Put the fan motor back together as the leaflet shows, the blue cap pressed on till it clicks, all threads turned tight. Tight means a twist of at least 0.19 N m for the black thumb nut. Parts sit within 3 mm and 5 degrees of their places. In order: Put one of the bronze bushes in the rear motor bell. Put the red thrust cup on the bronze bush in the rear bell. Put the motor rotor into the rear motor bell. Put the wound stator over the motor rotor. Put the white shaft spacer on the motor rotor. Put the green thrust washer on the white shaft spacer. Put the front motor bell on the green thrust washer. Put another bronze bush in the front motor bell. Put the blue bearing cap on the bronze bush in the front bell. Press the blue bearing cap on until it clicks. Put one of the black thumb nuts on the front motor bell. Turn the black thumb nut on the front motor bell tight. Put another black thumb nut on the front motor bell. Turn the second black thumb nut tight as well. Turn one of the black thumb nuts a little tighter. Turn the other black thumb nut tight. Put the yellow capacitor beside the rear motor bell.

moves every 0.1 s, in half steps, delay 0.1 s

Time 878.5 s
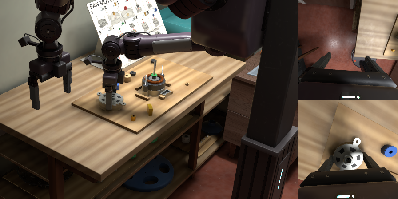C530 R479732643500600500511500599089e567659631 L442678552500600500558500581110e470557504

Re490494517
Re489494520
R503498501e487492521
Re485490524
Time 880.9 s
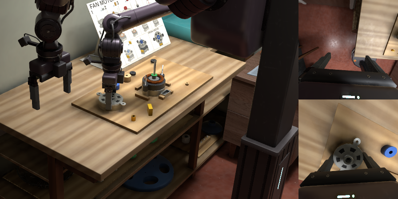C530 R479732644500600500511500599089e546634660 L442678552500600500558500581110e470557504

R504484500500494500500e486472508
R505466502500486500500
R513446510500474500500
R522432514500462500500
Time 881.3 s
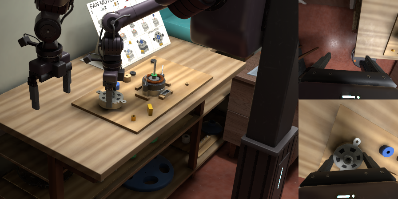C530 R479729644500600500506500600089e544628664 L442678552500600500558500581110e470557504

R532430523498454501500
R542436530498448501500
R552444538500444500500
R562450545502442499500e540444559
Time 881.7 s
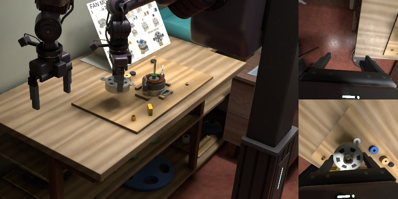C530 R486714649500600500472500596089e550620676 L442678552500600500558500581110e470557504

R569450550500440500500e544434559
R570446554499440498500e556434556
R572448553499442498500e558440546
R571450551500442500500e564446539
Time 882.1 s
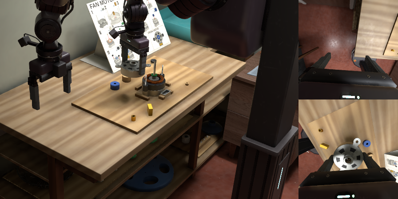C530 R498704658500600500436500577089e562607690 L442678552500600500558500581110e470557504

R565458548500442500500e565456532
R559468544500442500500
R546486534499448498500
R533504525500456500500
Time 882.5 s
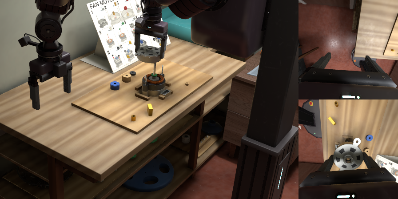C530 R514694670500600500407500536089e577597697 L442678552500600500558500581110e470557504

R522516514500468500500
R512518508502480499500
R506512504502490499500
hold
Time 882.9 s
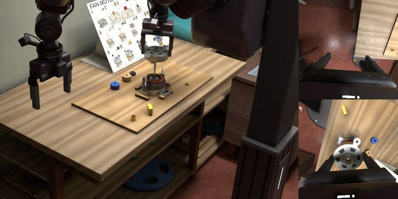C530 R519696674500600500401500512089e582597698 L442678552500600500558500581110e470557504

hold
hold
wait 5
R501514497499500503500
R498530496
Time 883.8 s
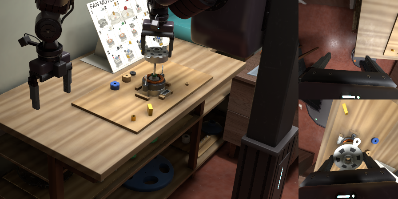C530 R519697674501600500401501510089e581597698 L442678552500600500558500581110e470557504

R498534496
R501530497
R501522497501500502500
R502514499
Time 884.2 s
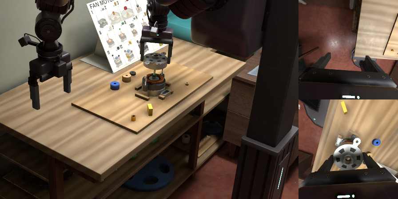C530 R518704674500600500401500510089e580601698 L442678552500600500558500581110e470557504

R502512499
R502518499
R502530499
R503540501
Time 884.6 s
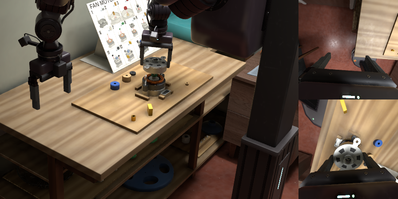C530 R518708673499600500401499510089e579603697 L442678552500600500558500581110e470557504

R503542501e483516492
R504538498
R502524499
R504514498
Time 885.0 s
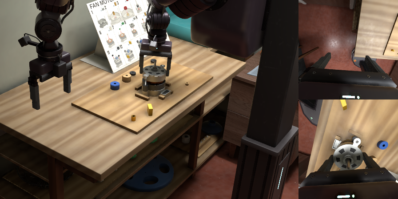C530 R518717674499600500401499510089e577606696 L442678552500600500558500581110e470557504

hold
R502500499
hold
hold
R502500499500500500511
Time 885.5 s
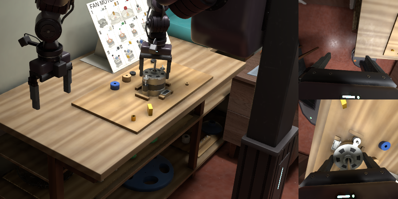C530 R518719673499600500401499510089e576608695 L442678552500600500558500581110e470557504

hold
hold
hold
hold
